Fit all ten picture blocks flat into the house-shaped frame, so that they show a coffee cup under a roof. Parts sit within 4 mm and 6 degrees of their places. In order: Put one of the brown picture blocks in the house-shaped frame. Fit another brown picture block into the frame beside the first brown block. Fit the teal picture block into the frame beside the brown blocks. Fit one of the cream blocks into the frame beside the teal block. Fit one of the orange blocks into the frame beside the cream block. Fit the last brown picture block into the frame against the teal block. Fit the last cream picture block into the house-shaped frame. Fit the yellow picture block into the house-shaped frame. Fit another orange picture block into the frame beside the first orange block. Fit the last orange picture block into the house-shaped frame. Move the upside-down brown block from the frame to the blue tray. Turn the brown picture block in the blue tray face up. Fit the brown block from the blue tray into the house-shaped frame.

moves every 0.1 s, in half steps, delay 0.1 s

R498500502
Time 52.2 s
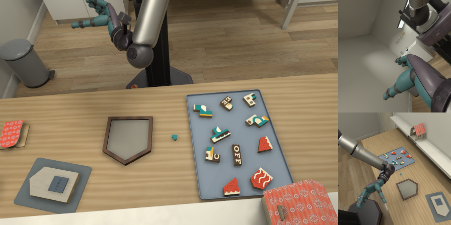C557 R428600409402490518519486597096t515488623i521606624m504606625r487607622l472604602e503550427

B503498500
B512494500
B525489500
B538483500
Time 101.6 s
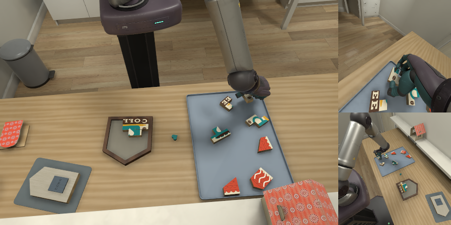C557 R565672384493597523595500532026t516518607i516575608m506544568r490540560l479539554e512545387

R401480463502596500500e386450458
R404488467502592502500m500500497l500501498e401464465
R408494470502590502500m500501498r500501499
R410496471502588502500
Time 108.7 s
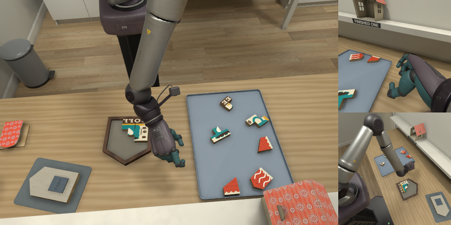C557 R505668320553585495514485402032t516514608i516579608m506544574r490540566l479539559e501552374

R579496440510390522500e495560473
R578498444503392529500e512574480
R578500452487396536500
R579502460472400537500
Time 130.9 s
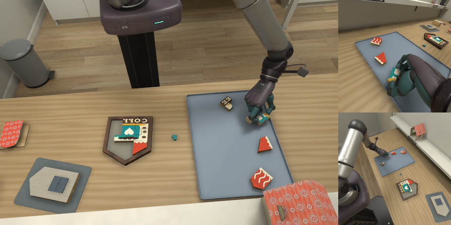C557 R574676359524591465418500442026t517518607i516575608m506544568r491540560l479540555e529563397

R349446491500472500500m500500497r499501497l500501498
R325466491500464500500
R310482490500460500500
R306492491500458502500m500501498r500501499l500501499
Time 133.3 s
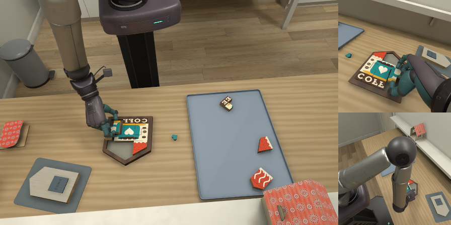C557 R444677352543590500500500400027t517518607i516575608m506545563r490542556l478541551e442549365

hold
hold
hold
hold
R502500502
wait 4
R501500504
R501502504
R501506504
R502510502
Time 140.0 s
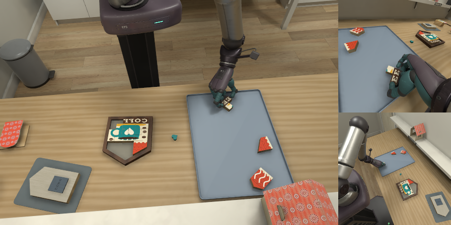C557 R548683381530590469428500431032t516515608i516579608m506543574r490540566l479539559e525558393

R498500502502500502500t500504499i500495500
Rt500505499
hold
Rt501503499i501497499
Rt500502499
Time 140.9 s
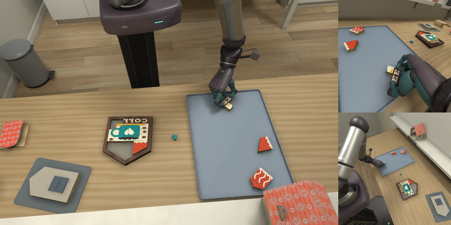C557 R548683381528591470428500431026t516518607i517575608m506543572r490540564l479539558e524558393

R447424492498508498500t501507498i501493498m500500497r500500497l501501498
R405432484498516498500t500508498i501492498m500500497r500500497l501501498
R370446475500524500500
R345464470500532500500m500500497r500500497l500500498
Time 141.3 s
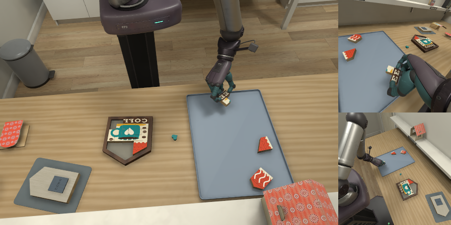C557 R542672380528591468426500433026t517518607i516575608m506543568r491540560l479540555e519548392

R331478468500536500500
R327488469500540500500m500500497r499501498l500500498
R325494468500540500500
R325496468500540502500
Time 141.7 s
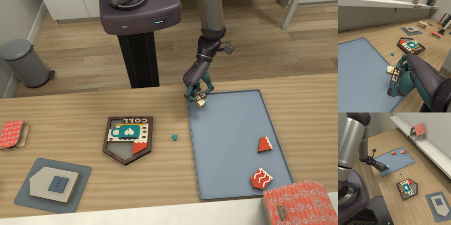C557 R518668375523590464415500447026t516518607i516575608m506544565r490540558l479540553e509541387

R325498466500540502500m500501499r500501499l500501499
R327498467500540502500
R327498467498540500500
R327498469498540500500m500501499r500502499
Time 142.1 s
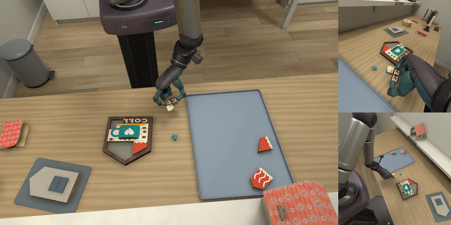C557 R491668369514591460406500466026t516518607i516575608m506544563r490541557l478541551e498538381

R327500469498540500500e404496459
R329506469500538500500
R337512471500536500500
R356522474500528502500
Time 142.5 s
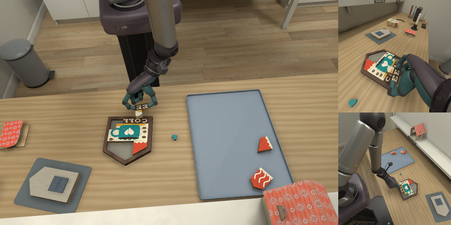C557 R464668364506590457401500486027t516518607i516575608m506545562r490543556l478541551e484537374

R382532479500520502500
R419540487
R452542493
R478532498
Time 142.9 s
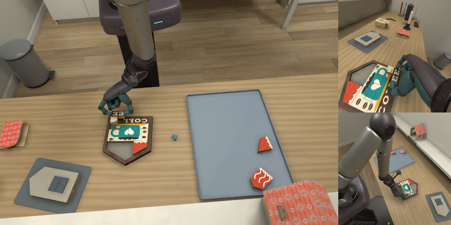C557 R445672360500590457400500499027t516518607i516575608m506545562r490543556l478541551e473541369

hold
R495508503
hold
hold
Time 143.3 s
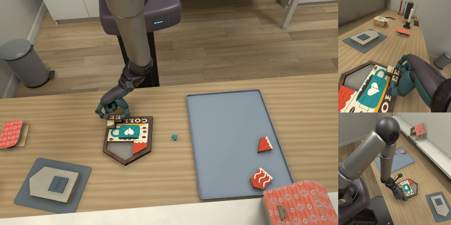C557 R442676359500590457400499500027t516518607i516575608m506545562r490543556l478541551e472546366

hold
hold
R500502502498500498500
R502506502496500497500
R502510502
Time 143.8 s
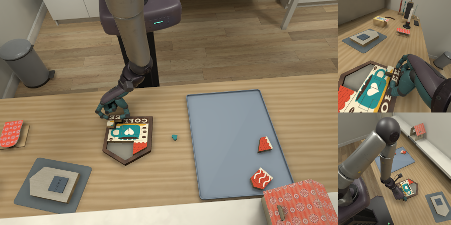C557 R442677359500590457400500500027t516518607i516575608m506545562r490543556l478541551e472546366

R502512502
R502512498
R503510494
R503510494
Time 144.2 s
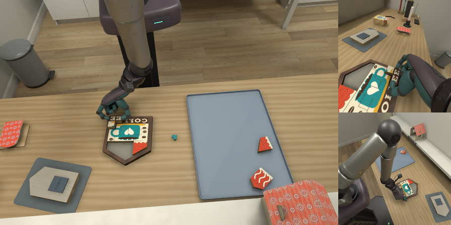C557 R442678359501590456400500500027t516518607i516575608m506545562r490543556l478541551e471548365

R503512496
R500512502
R497510504
R495508505
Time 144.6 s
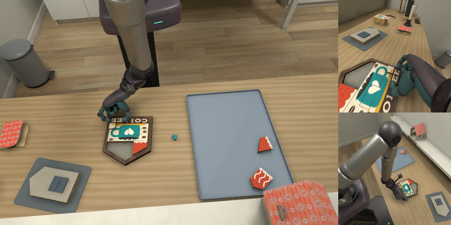C557 R443680359501590456400500500027t516518607i516575608m506545562r490543556l478541551e472550364

hold
hold
hold
hold
R498498502t500504499i500496499
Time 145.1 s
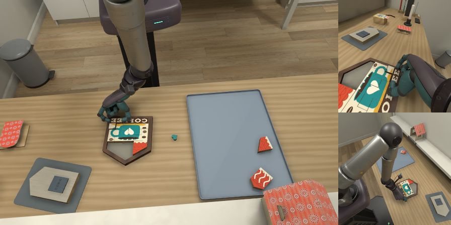C557 R442681359501590456400500500027t516518607i516575608m506545562r490543556l478541551e472552363

R498496502t499500500i500499500
Rt499498501i500502500
R500492502t500496502i500504500
R502474500t500497501i499504501m500499502r500499501l500499501
R511452498498498498500m500499505r500499502l501498503
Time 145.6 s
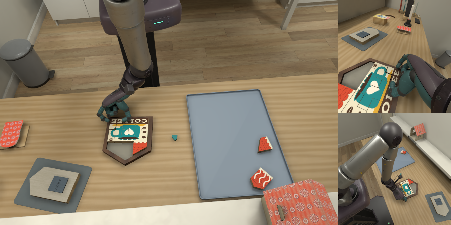C557 R442681359501590456400500500031t516516608i516578608m506545562r490543556l478541551e472551363

R538436485495488495500i500501500m500499506r500498506l500498505
R568434472490476490500m500500506r500499504
R600448456477456481500m500500506l500500502
R620464448462438474500m500500505r500498503l501500502
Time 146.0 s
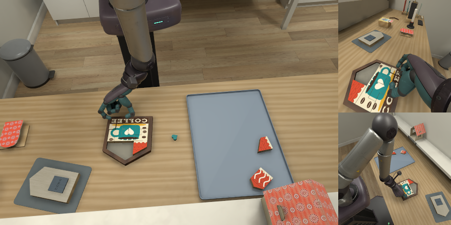C557 R449672356506588453400503493032t515515608i516579609m506544570r490541561l478539556e472542368

R631482442447424469500r500498503
R640494441438418464500r500499503
R648500439437412466500l500500502
R655502436443408469500r500501501
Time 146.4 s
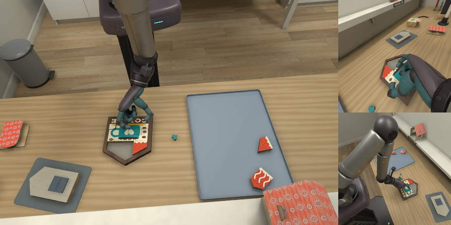C557 R469668346538571441412510454032t515515608i516579609m506544574r490539564l479539558e474546367

R659502433450404482500r500501501
R662502429456402494500r500501501
R663500425462402507500
R665498424468402516500e572512520
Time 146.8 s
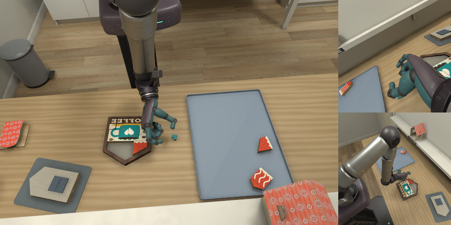C557 R495668335571552453445500416032t515515608i516579609m506544574r490540566l479539559e480559362

R666496420474404528500e578490531
R668494420480404539500e580474542
R661492425487412557500e583458555
R652490431490422573500e588444570
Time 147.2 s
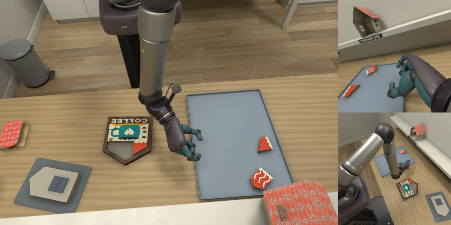C557 R521668325580558486494484401032t515515608i516579609m506544574r490540566l479539559e491560366

R638488441487434589500e592442581
R626488447484442595500e590454582
R611492454481452590500e574472569
R595496459478458581500e556490549
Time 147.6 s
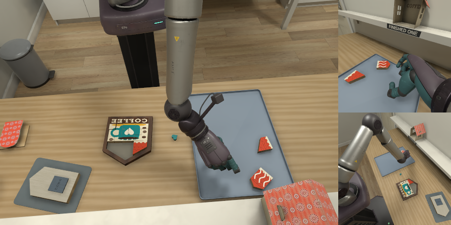C557 R542668317549587507538486408032t515515608i516579609m506544574r490540566l479539559e504552377

R586502464478462571500e539506530
R589510460480464559500e550538524
R594520457483468548500e573576532
R582536465487476534500e574594528
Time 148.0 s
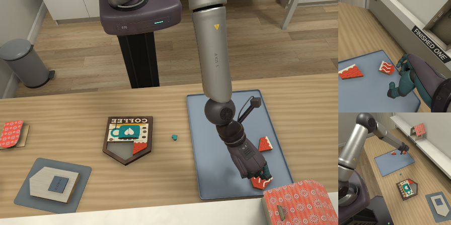C557 R555670310512599504559496420032t515515608i516579609m506544574r490540566l479539559e512552383

R559548477492484521500e555592519
R532544490i500499500
hold
hold
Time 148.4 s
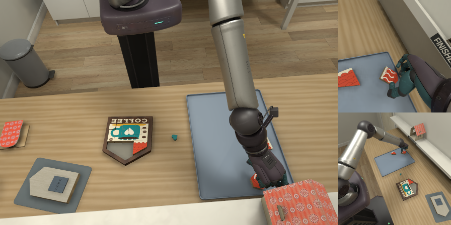C557 R564677306500600500567500425032t515515608i516579609m506544574r490540566l479539559e521564386

hold
hold
hold
R498516502
R498530502
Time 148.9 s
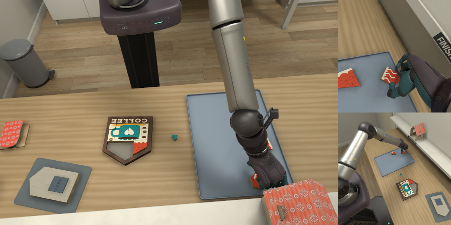C557 R565678306500600500567500426032t515515608i516579609m506544574r490540566l479539559e522566386

R498538502
R498532502
R498520502
hold
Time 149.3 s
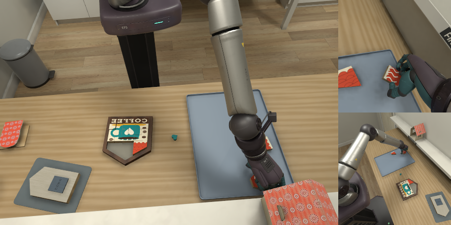C557 R565682306500600500567500426032t515515608i516579609m506544574r490540566l479539559e522570385

hold
hold
hold
Rt501504498i501496499
R498498502498500502500
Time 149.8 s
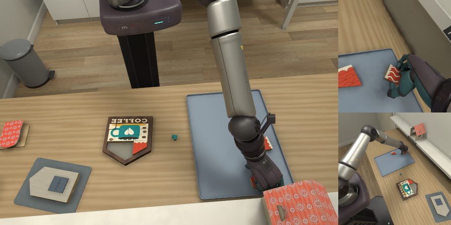C557 R564684306500600500567500426031t516515608i516578609m506544574r490540566l479539559e521571384

Ri500496499
Rt500501500i500499500
R498498502t500503500i500497499
R498494502t500504499i500496499m500500497r500500497l500500498
R498474502
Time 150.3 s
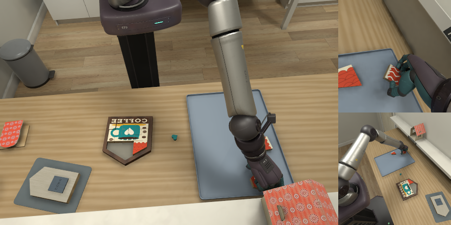C557 R565684306499600499567500426027t516518607i516575608m506544574r490540566l479539559e522571385

R491448502500498498500t500505499i501495499m500500497r500500497l501500497
R470426508502496498500i501494498m500500497r500500497
R438418517502492498500t500506499m500500497l501501498
R395428525502482498500i501493498m500500497r500500497l500500498
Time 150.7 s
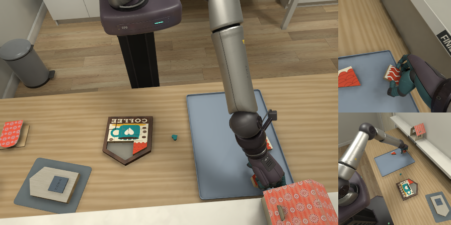C557 R564678306500600499567500426026t516519607i516575608m506544570r491540562l479539556e521566386

R361444534502472498500t501507498i501492498m500500497l500500498
R338464540502464498500t501508498m500500497r499500497l500501498
R327478544502460498500
R322488545502458498500m500501497r500501498l500501498
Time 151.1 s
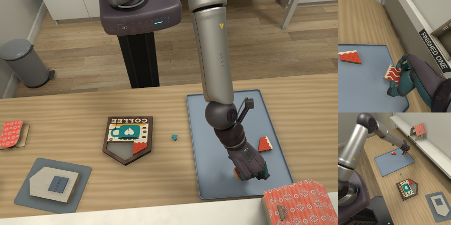C557 R546669310500600500575500434026t517519607i516575608m506544566r490540559l479540554e510550382

R318494547502458498500
R316498546502456498500
R316500546502456498500r499501499l500501499
R316500544502456498500
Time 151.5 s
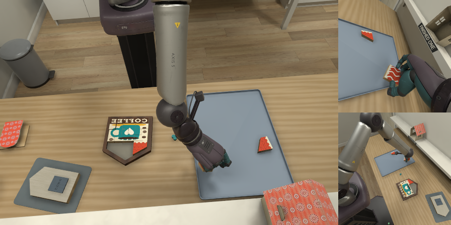C557 R519668317500600501588500452027t517519607i516575608m506545563r490541557l478541552e495543376

R316500544504458499500
R316500544504458499500t499507498r500502499
R318502547504458499500
R320506545504458499500
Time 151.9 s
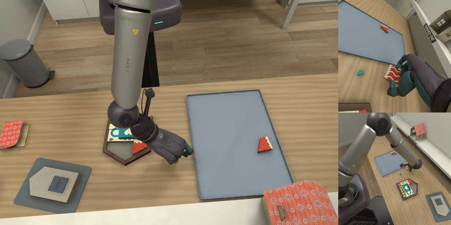C557 R492668323501600502596500473027t517519607i516575608m506545563r490542556l478542551e482543370

R329514543504462501500
R346524538504470501500
R374534533502478500500
R412544524
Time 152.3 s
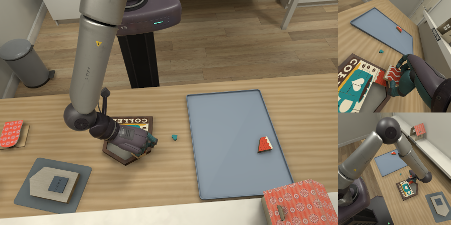C557 R465669329500600504600500494027t516519607i516575608m506545563r490543556l478542551e470547365

R448546515
R476536508
hold
hold
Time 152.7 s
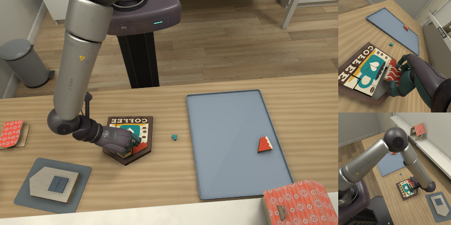C557 R454676332501600504600499499027t516519607i516575608m506545563r490543556l478542551e463554361

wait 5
R502498502
hold
hold
R500500502502500500500
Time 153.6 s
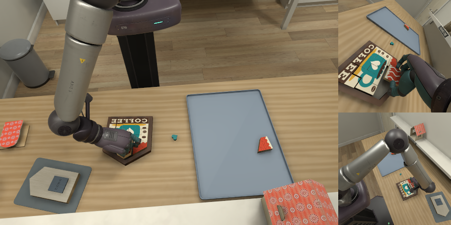C557 R454677332500600504600500499027t516519607i516575608m506545563r490543556l478542551e463554361

R499502504506502501500
R497506504508502502500
R497508504
R499510504504500501500
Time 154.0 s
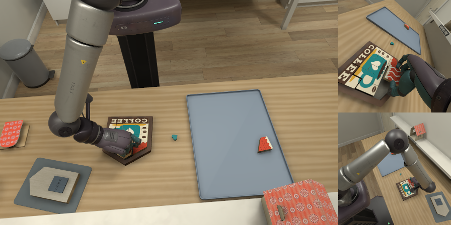C557 R454678332500600507600500498027t516519607i516575608m506545563r490543556l478542551e464555361

R503510505
R505512507
R503512507
R501514504
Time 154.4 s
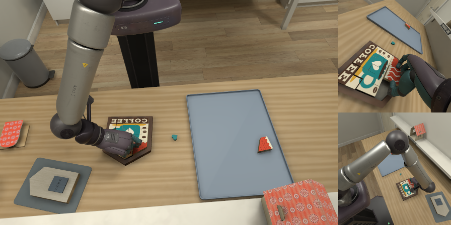C557 R454679333500600508600501498027t516519607i516575608m506545563r490543556l478542551e464557360

R500510502
R498508500
hold
hold
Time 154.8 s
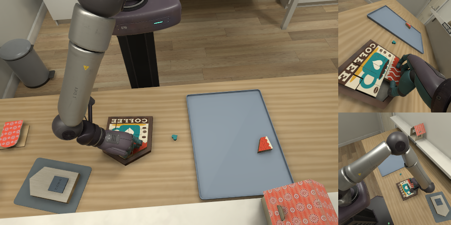C557 R454681333500600508600501498027t516519607i516575608m506545563r490543556l478542551e464558360

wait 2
R500498502t500503499i500497499
R500496502t500499500i500501500
R500492502t499497501i500503500
R502472502t500496502
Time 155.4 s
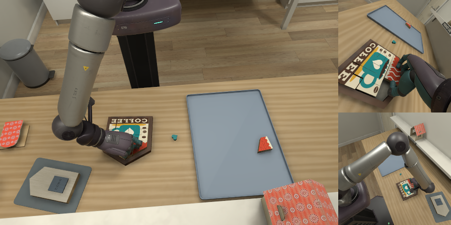C557 R454681333500600508600501498027t516519607i516576608m506545563r490543556l478542551e463558360

R512450502500502500500t500497501i500503501m500499504r500498504l500499503
R544434502504508501500m500499506r500499503
R581432501512518502500m500500506r500498507l501498506
R624444501535534501500m500500506r500499504l500499503
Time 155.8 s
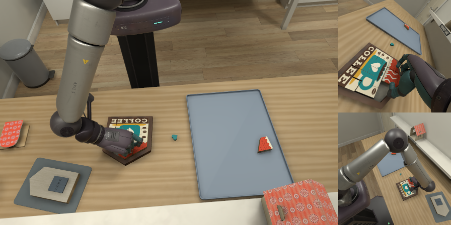C557 R456676333500600509600501497032t515515608i516579609m506544567r490542558l478541553e465554362

R653460499556548496500m500499505r500500504l500500503
R669478498563558490500m500499504r500500502l500500502
R675490499556564484500r500500502
R679494504534566482500r500500502l501500501
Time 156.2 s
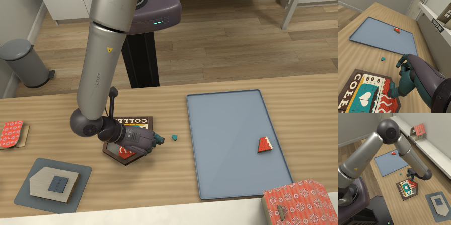C557 R477668333505595530597503477032t516515608i516579609m506543573r490541564l478540558e477550365

R680496508511566486500r500500502l501500501
R681496512498566487500r500499501
R681496514494566489500r500499501
R679498514496566489500l500499501
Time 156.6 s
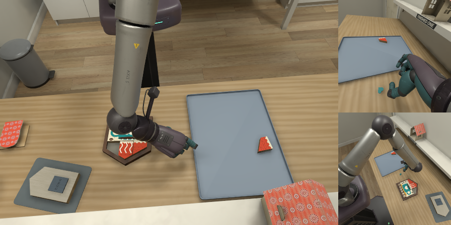C557 R505668334524590537584500446032t515515608i516579609m506543574r490541566l479540559e486548369

R677500514496566491500
R669498512489562504500
R660500514484560521500e631478603
R648500514478556539500e659486638
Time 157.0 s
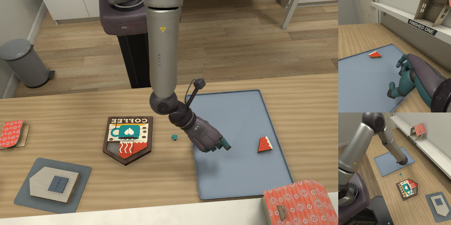C557 R534668335539589523560494420032t515515608i516579609m506543574r490540566l478539560e495543376

R637502516480552553500e678506675
R629506517480546559500
R629512517487540557500
R634520513491534545500
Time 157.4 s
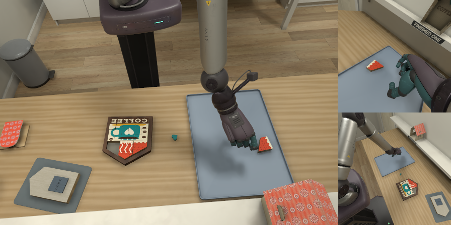C557 R555669335521598505537497407032t515515608i516579609m506543574r490540566l478539560e520543398

R616534512496526530500
R584548508497516518500
R546544507
R520528504
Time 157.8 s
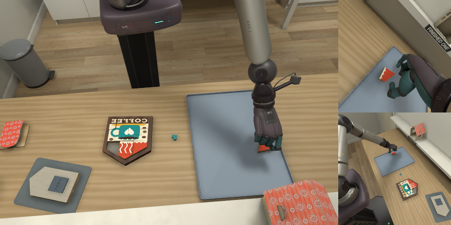C557 R572674336502600501522500402032t515515608i516579609m506543574r490540566l478539560e536557416

R508512502
hold
hold
hold
